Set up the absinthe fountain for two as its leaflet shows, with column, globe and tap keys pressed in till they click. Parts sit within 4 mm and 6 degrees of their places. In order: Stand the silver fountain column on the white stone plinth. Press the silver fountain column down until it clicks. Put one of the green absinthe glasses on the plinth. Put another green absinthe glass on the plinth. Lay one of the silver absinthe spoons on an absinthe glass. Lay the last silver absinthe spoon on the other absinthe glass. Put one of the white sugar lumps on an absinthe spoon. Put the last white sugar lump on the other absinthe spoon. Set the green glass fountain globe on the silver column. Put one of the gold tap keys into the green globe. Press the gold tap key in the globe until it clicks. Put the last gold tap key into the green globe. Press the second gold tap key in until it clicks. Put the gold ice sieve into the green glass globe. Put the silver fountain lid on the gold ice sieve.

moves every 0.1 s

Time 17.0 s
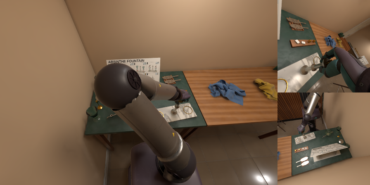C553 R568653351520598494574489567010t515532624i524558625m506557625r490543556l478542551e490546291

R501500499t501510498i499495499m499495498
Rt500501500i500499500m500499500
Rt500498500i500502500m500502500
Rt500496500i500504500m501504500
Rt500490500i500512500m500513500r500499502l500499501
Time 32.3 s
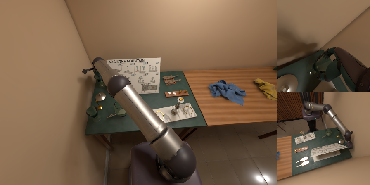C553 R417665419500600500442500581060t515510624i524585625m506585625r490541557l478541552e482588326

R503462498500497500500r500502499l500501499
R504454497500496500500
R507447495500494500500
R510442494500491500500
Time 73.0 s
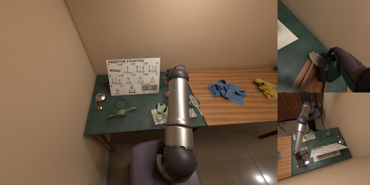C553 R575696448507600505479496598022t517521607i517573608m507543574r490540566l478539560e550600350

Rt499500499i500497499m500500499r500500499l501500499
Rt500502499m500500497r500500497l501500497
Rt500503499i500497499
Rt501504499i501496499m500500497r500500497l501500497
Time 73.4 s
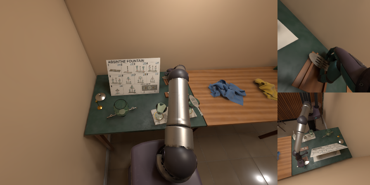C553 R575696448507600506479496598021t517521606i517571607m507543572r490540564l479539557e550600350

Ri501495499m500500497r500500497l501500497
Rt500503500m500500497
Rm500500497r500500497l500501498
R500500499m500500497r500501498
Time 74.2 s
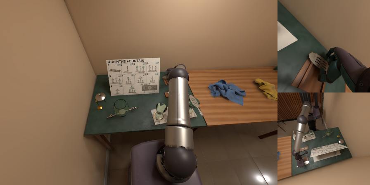C553 R575693448506600505479496598021t517521607i517571608m507544565r490541559l479541553e550598349

R500467497500503500500r500501499l500501499
R499459494500505500500
R496448489500509500500e476459490
R494442482500514500500e466452485
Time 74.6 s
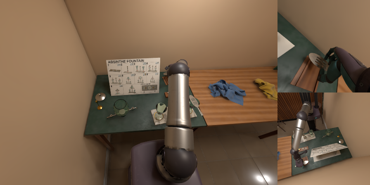C553 R575682447507600505483496598021t517521607i517571608m507544565r490542558l478542552e546587347

R491440475500518500500e457449480
R489443467500521500500
R487447460500522500500
R485453454499523500500
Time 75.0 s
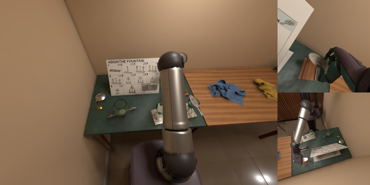C553 R571660436508600504508495600021t517521607i517571608m507544565r490542558l478542552e530568338

R483459449499523500500
R482464446499523500500
R482469443500523500500e436484460
R481474441499523499500e435492459
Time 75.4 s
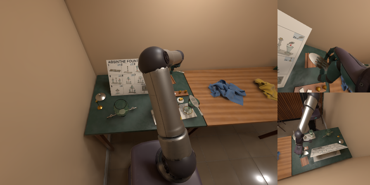C553 R565646418508600502535496593021t517521607i517571608m507544565r490542558l478542552e510556324

R480478439499523499500e434500458
R480481438499523499500e436507457
R480484438499523500500e438514456
R480487437499523500500e441521456
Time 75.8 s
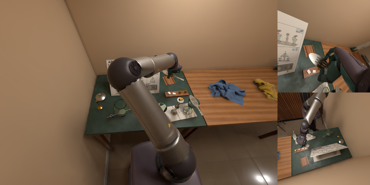C553 R558639396508600500560495580021t517521607i517571608m507544565r490542558l478542552e489557309

R480490437499522500500e443526455
R480493436499522499500
R480496436499523499500
R480500436499523500500
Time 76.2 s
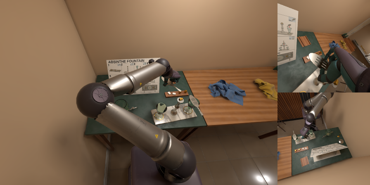C553 R551637374508600497579496561021t517521607i517571608m507544565r490542558l478542552e470566292

R481506437499523500500
R481512439499523500500
R483523444499521500500e472545462
R485532450499519499500e477544467
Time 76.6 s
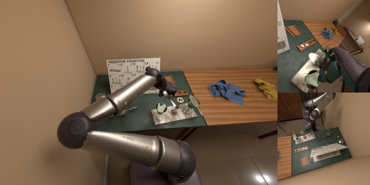C552 R544641353506600495593496537021t517521607i517571608m507544565r490542558l478542552e458579276

R490538463499514499500e484537478
R493538476499510500500e489528488
R497532487
R499524493500503500500
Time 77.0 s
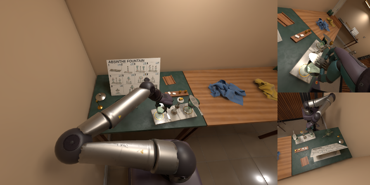C552 R541654342506600494597495523021t517521607i517571608m507544565r490542558l478542552e454591271

R500516497500502500500
R501510499
hold
hold
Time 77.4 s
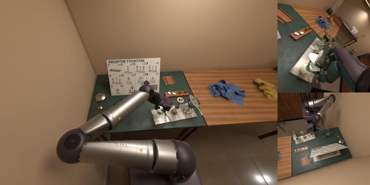C552 R540659342506600494598495521021t517521607i517571608m507544565r490542558l478542552e453593271

hold
hold
hold
R502500499
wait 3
R501502500499501501500
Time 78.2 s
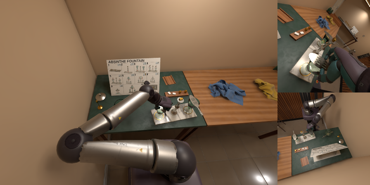C552 R541659342506600494598495521021t517521607i517571608m507544565r490542558l478542552e453593272

R501504499
R501506499499501501500
R501507499
R502508499
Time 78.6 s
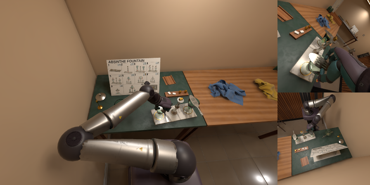C552 R541661342505600492598497520021t517521607i517571608m507544565r490542558l478542552e453593273

R501508499
R501505499
hold
hold
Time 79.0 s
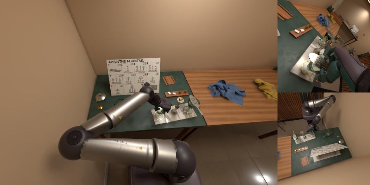C552 R541663342505600492598497520021t517521607i517571608m507544565r490542558l478542552e453594273

hold
Rt500502499i500498499
Rt500499500i500499500
Rt500498500i500502500
Rt499495500i500505500
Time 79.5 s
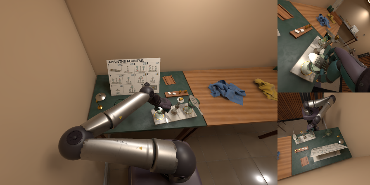C552 R541663342505600492598497520023t517520607i517572608m507544565r490542558l478542552e453593273

Ri499507500m500500502r500500502l500499502
Rm500499505r500500503l500498504
Rt500499500m500500506r500500504l500500503
Rm500500506r499500504l501499504
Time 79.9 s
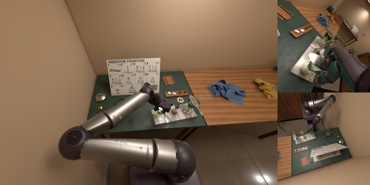C552 R541663342505600492598497520029t516516607i516578608m507543570r490541561l478540555e453593273

R502495500l501499503
R502487500m500500503r500500502l501499503
R501480499r500500502l500500502
R501476499l500500501
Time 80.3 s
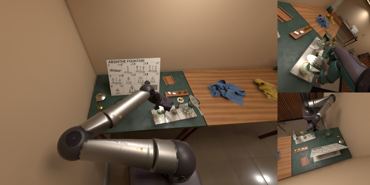C552 R541658342505600492598497520029t516516607i516578608m507544574r490541565l479539559e454592273

R501480499r500499501
Rr500499501
hold
R501499499
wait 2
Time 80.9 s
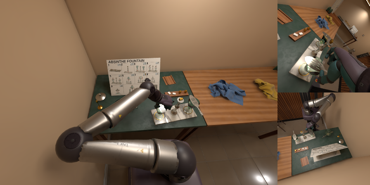C552 R541654342505600492598497520029t516516607i516578608m507544574r490540566l479539559e454590272

Rt500500501i500501502
Rt501496508i500507510m499501512
Rt502487515i502517516m498511533
Rt499478515i504523513m499541547
Rt498478508i507518505m500554537
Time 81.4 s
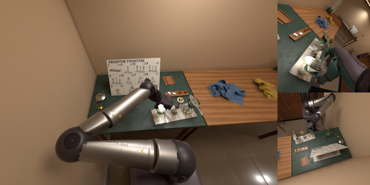C552 R541654342505600492598497520059t517503622i517597624m505556610r490540566l479539559e454590272

Rt500486501i506508500m502548516
Rt499493499i504502500m501527502
hold
Rm500504499
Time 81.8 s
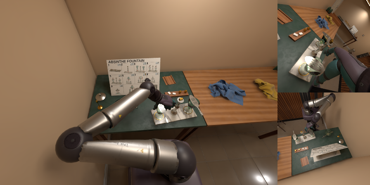C552 R541654342505600492598497520096t515488623i524605625m506605626r490540566l479539559e454590272

hold
R501495500t500514502i500486501m500489500
R501487500500499500500t500516502i500485501m500488500
R503477505500496500500i500487500m500488500e503491498
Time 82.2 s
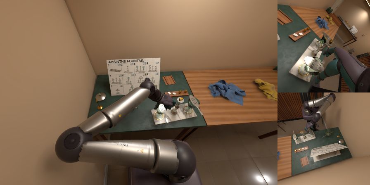C552 R541653342505600492598496521083t515497624i524593626m506597625r490540566l479539559e454589271

R506468512500492500500i500489500m500488500e506483502
R510469523501488501500i500488500m500488500e510475511
R513477536501483501500t500501498i500488500m500488500e515468522
R517490545501480501500t500506499i500488500m500488500e520464531
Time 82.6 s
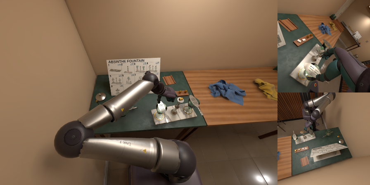C552 R543642349505600494594497534061t515505625i524579625m506583625r490540566l479539559e458581275

R518502550502478501500t500509500i500495500m500488500e526462538
R519511550502477502500t500511500i500495500m500495500e532461541
R519517549502477502500t500511500i500496500m500495500e539460543
R520520548502477502500t500511500m500497500
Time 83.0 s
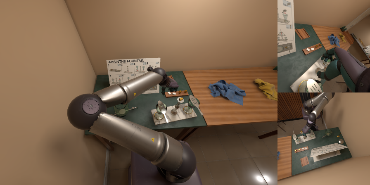C552 R549645367505600496581499558040t515517625i524571626m506573625r490540566l479539559e468567290

R520523546502477502500t500502499i500497499m500496499
R522524542502477502500t501505499i500496499m500495499r500500497l500500498
R522524537502479501500t500501500i500499500m500499500r500500501l500499500e574465541
R522523532502481501500t500506499i500499500m500499500r500500499l500500499e578470536
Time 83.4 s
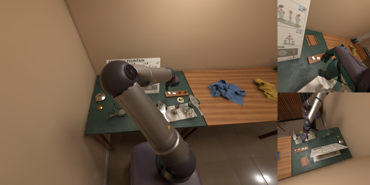C553 R556653381503600497565500576030t515522624i524567625m506567625r490540564l478539558e491553306

R520521525502484501500t500502501i500502501m500502501r500500502l501500501e579476529
R520519518502486502500t500501500e582479521
R519518513501487502500r500500501e583484515
R518518510501488502500
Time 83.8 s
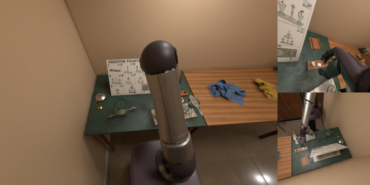C553 R564661391503600499547500588029t515525624i524569626m506569626r490540566l479539559e518545315

R517518508501489501500
R517517506501489501500
R517517504501489501500
R518518503501489502500
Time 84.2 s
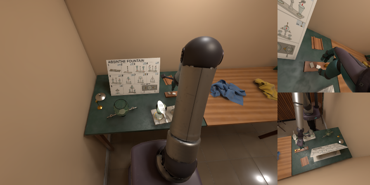C553 R569667393502600499535500594029t515525624i524569626m506569626r490540566l479539559e546545317

R519524503501490502500
R519529504501490502500
R515528503501492501500
R510523502501495501500
